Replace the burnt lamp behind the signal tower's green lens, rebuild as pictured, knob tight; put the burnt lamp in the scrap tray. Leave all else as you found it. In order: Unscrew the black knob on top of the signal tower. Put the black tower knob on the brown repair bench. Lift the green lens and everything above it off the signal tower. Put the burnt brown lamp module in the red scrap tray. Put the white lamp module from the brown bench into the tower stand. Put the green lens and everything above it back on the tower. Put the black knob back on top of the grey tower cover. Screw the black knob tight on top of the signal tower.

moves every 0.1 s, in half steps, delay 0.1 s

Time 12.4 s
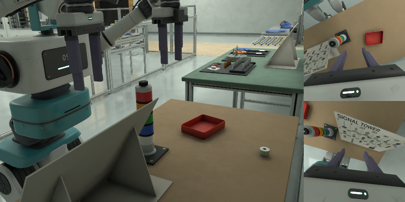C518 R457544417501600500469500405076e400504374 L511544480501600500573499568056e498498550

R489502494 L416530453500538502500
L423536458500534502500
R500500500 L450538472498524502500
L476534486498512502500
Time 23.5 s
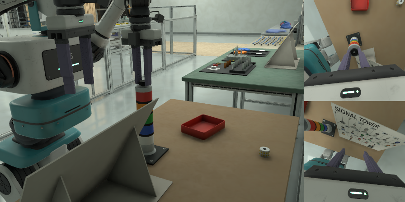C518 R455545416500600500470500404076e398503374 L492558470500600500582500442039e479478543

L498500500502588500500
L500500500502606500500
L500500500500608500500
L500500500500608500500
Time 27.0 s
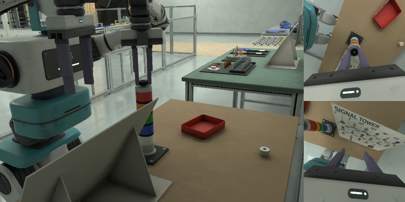C518 R455545416500600500470500404076e398503374 L492558469500600500598500518029e504510541

L500500500500392500500
L500500500500392500500
L500500500500392500500e487474506
L500500500500392500500
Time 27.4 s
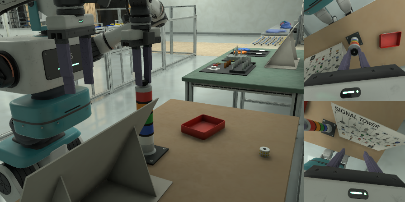C518 R455545416500600500470500404076e398503374 L492558470500600500554500584029e502505543

L500500500502390500500
L500500500502390500500e485472504
L500500500500392500500
L500500500500392500500
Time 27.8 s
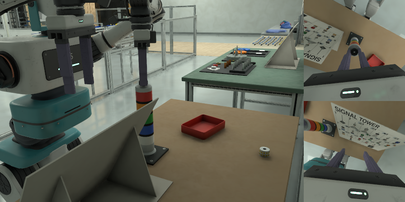C518 R455545416500600500470500404076e398503374 L492558470500600500473500596029e499499544

L500500500500390500500e482472501
L500500498500390500500
L500500498502392500500
L500500498502392500500e478470499
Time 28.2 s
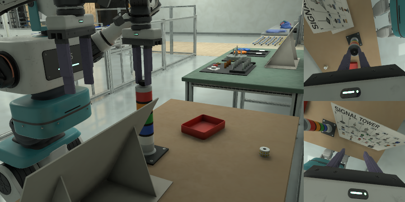C518 R455545416500600500470500404076e398504374 L492558470500600500410500545029e495494545

L500500498500390500500
L500500498500390500500
L500500498500392500500e474468498
L500500498500392500500
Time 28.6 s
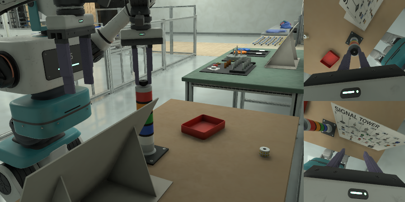C518 R455545416500600500470500404076e398503374 L492558470500600500407500463029e490487545

L500500498500390500500
L502500498500390500500e465470493
L502500498502392500500
L502500498502392498500
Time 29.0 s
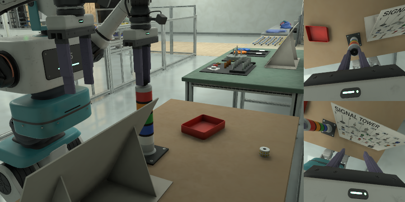C518 R455545416500600500470500404076e398503374 L492558470499600500456499410029e484482544

L502500498500392498500e477480493
L502500498500392498500e496494499
L502500500500390500500e502500498
L502500500502396500515e494496497
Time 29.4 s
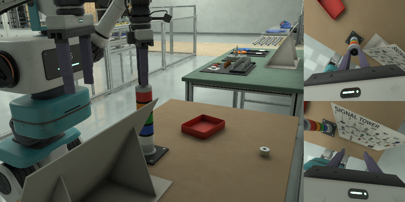C518 R455545416500600500470500404076e398503374 L492558470500600500536500407029e480478543

L502500500502426500506
L502500500500466500500
L500500500500528500500
L498500500500584500500
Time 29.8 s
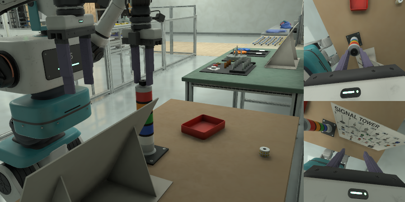C518 R455545416500600500470500404076e398503374 L492558470500600499580500440044e478477542

L500500500500606500500
L502500500500608500500
L502500500500608500500
L500502500500610500500
